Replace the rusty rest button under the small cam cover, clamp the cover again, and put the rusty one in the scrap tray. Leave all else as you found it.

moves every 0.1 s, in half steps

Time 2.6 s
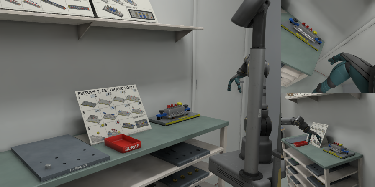C509 R648561646500600500461500592080t513490603i518589604m503590605e638522549

hold
R500494500
R500482500e500482500
R500464500e500464500
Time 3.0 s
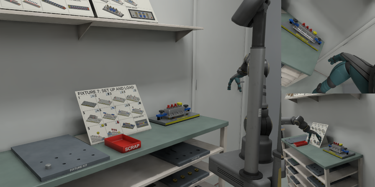C509 R648559646500600500461500592080t513490603i518589604m503590605e638521549

R500448503e500452500
R500442503e500452503
R500446503e501452502
R500450500e500452500
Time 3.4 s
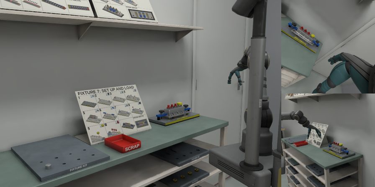C509 R648548646500600500460500592080t513490603i518589604m503590605e638512549

R500454500e500452500
R500462500e499452498
R500478503e500466500
hold
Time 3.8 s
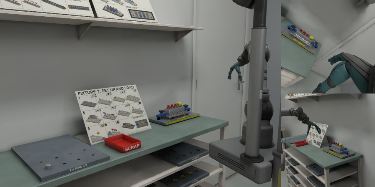C509 R648542646500600500461500592080t513490603i518589604m503590605e638504549

hold
hold
hold
hold
B502499502
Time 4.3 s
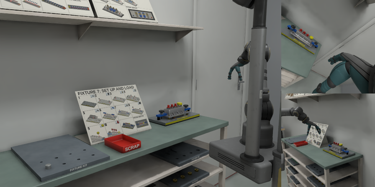C509 R648542646500600500461500592080t513490603i518589604m503590605e638503549

B509493508
B520486517
B531479526
B539473534
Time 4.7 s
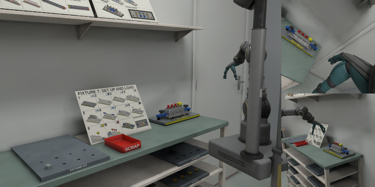C509 R643542658500600500455500589080t513490603i518589604m503590605e639503558

B546468540
B551465544
B553464545
B552465544
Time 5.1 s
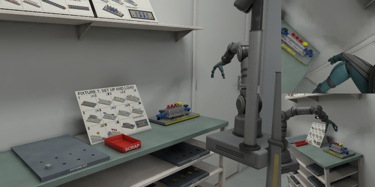C509 R630542683500600500444500583080t513490603i518589604m503590605e638503583

B548467541
B542471536
B533477529
B523484521
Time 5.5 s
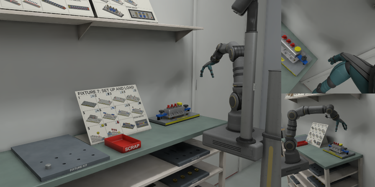C509 R617543702500600500436500577080t513490603i518589604m503590605e635503604

B512492511
hold
hold
hold
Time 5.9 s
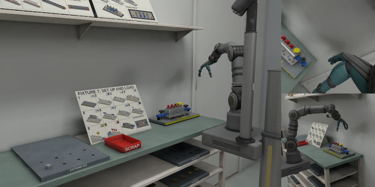C509 R615542703500600500435500576080t513490603i518589604m503590605e635503607

hold
hold
R500500500
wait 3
R477516503t500503501i500497501m500497500
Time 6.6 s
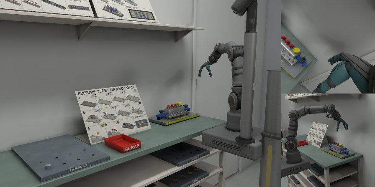C509 R615542703500600500435500576080t513490603i518589604m503590605e635503607

R454534505500502500500t500509501i500491501m500491500
R428552506500504500500t500512501i500489501m500488500
R415562505500506500500t500512500i500488500m500488500
R405566498500508500500t500511500i500490500m500488500
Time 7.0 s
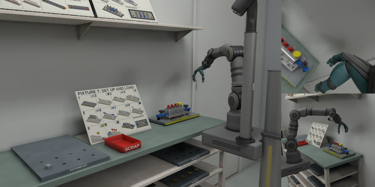C509 R602552703500600500437500578061t513502605i518576605m503577605e633504607

R402564491500512500500t500503500i500498500m500498500
R400560481500516500500t501520498i500487499m500492499
R400556472502518499500t500504500i500497500m500496500
R402552462503520501500i500496500m500495500
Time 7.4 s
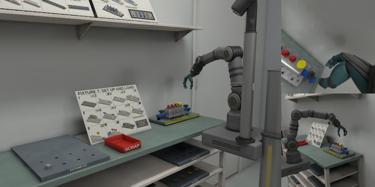C509 R583564699501600500446500584041t513514604i518567605m503570605e629504608

R404550455501524502500i500502500
R403546449500528500500
R402544447500532500500t500499500
R403542445500536500500
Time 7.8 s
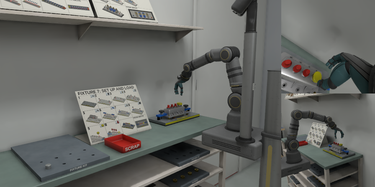C509 R565573690501600500462500592046t513510605i518569605m503569605e624504607

R405538444501538502500
R408536440501546502500
R408532436501552502500
R413530432500560500500
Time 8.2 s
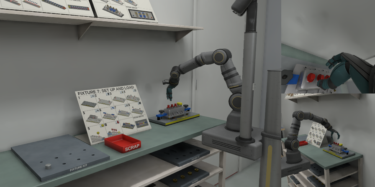C509 R547579678500600500491500600046t513510605i518569605m503569605e614507607

R419526431500564500500
R432532436500564500500
R446538447500556500500
R468544468500536500500
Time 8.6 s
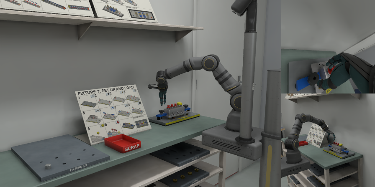C509 R535586666500600500529500596046t513510605i518569605m503569605e598515606

R485544485
R497530497
R500514500
hold
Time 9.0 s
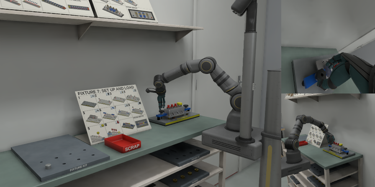C509 R534591665500600500533500595046t513510605i518569605m503569605e594519606

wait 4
R502498504
hold
hold
hold
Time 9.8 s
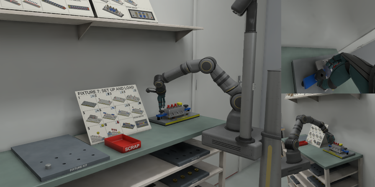C509 R534591666500600500532500595046t513510605i518569605m503569605e594519607

R504512498
R504524498
R504530498501498502500
R504526498
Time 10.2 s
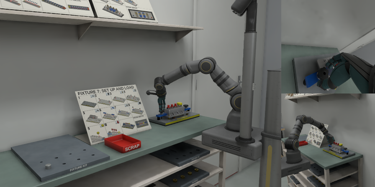C509 R534595665500600500532500595046t513510605i518569605m503569605e594519606

R504518498
hold
hold
Rt500503500i500497500m500497500
Rt500505500i500495500m500495500
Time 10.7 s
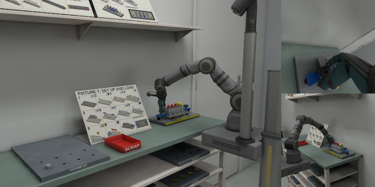C509 R534597665499600500531500595044t513511605i518568605m503567605e594519606

Ri500495500m500495500
Rt500505500i500495500m500495500
Rt500504500i500495500m500495500
Rt500504500i500495500m500495500
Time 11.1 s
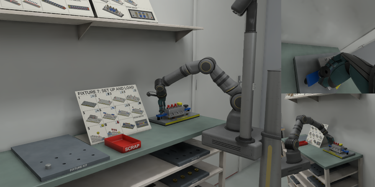C509 R534597665499600500532500595033t513516605i518562606m503561605e594519606

Rt500504500i500501500m500495500
Rt500504499i500497499m500499499
Rt501512497i500492498m500497498
Rt501520495i499486497m500494498
Rt501521494i499485497m500493498
Rm500492498
Ri500485497
Ri500485496
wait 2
R501498502500486500500
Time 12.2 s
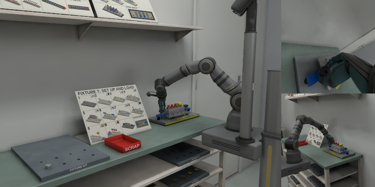C509 R534597665499600500531500595030t513518604i517561605m503560605e594519606

R501498502500472500500
R501498502500452500500
R500498500500440500500
R500498500500426500500
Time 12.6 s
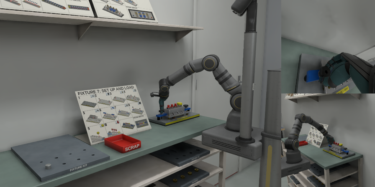C509 R534597665500600500500500600030t513518604i517561605m503560605e598515606

R500498500500420500500
R502498499500416500500
R502500499498416501500
R502500499498416501500
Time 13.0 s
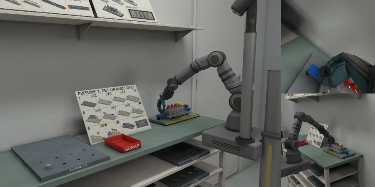C509 R534597665500600500448500586029t513518604i517561605m503560605e607510608

R502500499498416501500
R502502499500416500500
R502502499499416498500
R502502499497416499500
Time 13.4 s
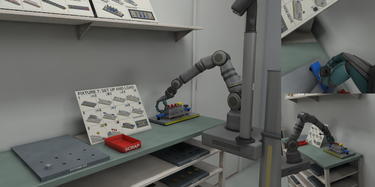C509 R534597665501600501412500547029t513519604i517561605m503560605e617511619

R502500499496414502500
R502500499496414502500e562568610
R502498499496414502500
R503498501498416501500
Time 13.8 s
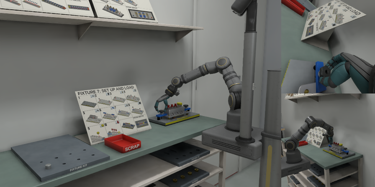C509 R534597665500600501400500493030t512518604i517561605m503560605e627521638

R503500501498416501500
R502500499498420501500
R502500499497428499500
R502500499499442498500
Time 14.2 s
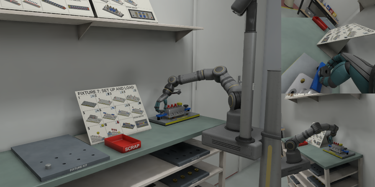C509 R534597665500600500416500446030t512518604i517561605m503560605e626536649

R502500499500456500500
R502500499500474500500
hold
hold
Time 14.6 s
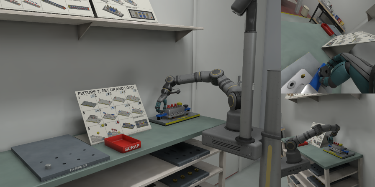C509 R534597665500600500425500434030t512518604i517561605m503560605e622540650

hold
R503498501t501510498i500493499m500496499
R503496501t501500500i500499500m500499500
Rt500499500i500501500m500501500
Rt500498500i500501500m500502500
Rt500498500i500502500m500502500
R500494500t500497500i500502500m500502500
R500472500t500494500i500507500m500506500
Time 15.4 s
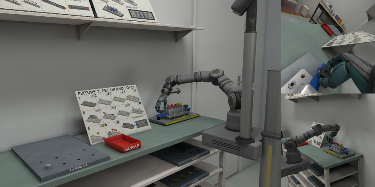C509 R535596665500600500425500434036t512515604i517565605m503563605e622540650

R503448501500504500500
R514438511500520500500t501496500i500503500m501504500
R528444525500540500500
R547464541500568500500
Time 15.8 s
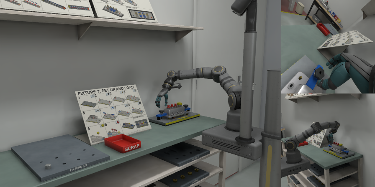C509 R537586667500600500418500443046t512510604i517569605m503568605e625534648

R559482553500592500500
R567496558500604500500
R569498561500608500500
R569500561500608500500
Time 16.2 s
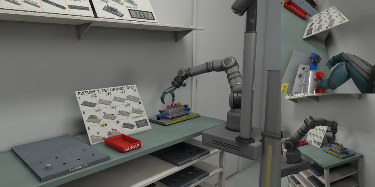C509 R548584677500600500400500503046t513510604i517569605m504568605e638519637

R569500561500608500500
R571502561500608500500
R569500561502608499500
R569496561502608499500
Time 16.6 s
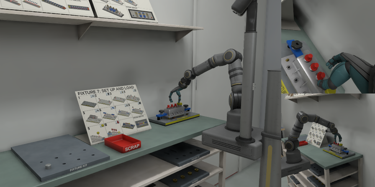C509 R561585689500600499426501567046t513510604i517569605m504568605e633508621

R566494560502608499500
R569496561502608499500e461500487
R567498562502608499500
R564506559501606497500
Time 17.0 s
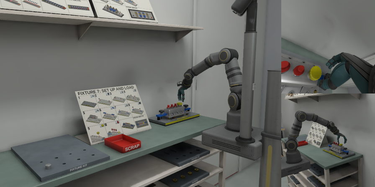C509 R574584700498600499486501599046t513510604i517569605m504568605e625507617

R553516551501598497500
R538532536502566495500
R522548521
R509556509
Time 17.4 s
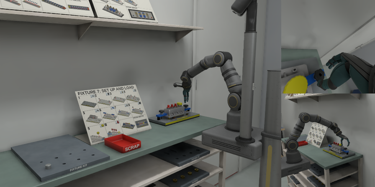C509 R582589707499600500532500595046t513510604i517569605m504568605e619512623

R502552504
R500534500500500500500
hold
hold
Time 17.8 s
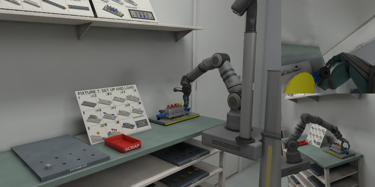C509 R583597707500600500532500595046t513510604i517569605m504568605e617513625

hold
Rt500504500i501497500m500497500
Rt500506500i501495500m500495500
Rm500495500
Rt500505500i500495500m500495500
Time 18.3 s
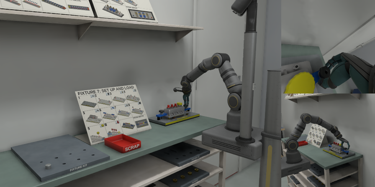C509 R582597707500600500532500595037t513515604i518565605m504564605e617513625

Rt500504500i500495500m500495500
Rt499500500i500495500m500495500
Rt500498500i500499500m500495500
Rt500503499i500497499m500499499
Rt501513498i499493499m500497499
Rt501521495i499487497m500494497
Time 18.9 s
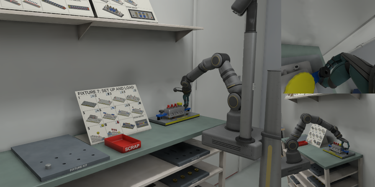C509 R582597707500600500532500595031t513517604i518561605m504560605e617513625

Rt501522495i499486497m500492498
Ri499485496m500491497
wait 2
R501500502500488500500i500485496
R501500502500472500500
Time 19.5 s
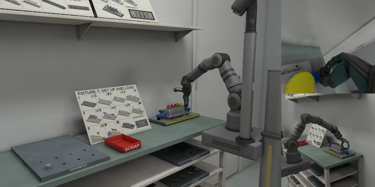C509 R582597707500600500528500596029t513517604i517560605m503559605e618513625

R500498500500452500500
R502500499500438500500
R502500499500426500500
R502500499500420500500t500519495i499487497m500493498
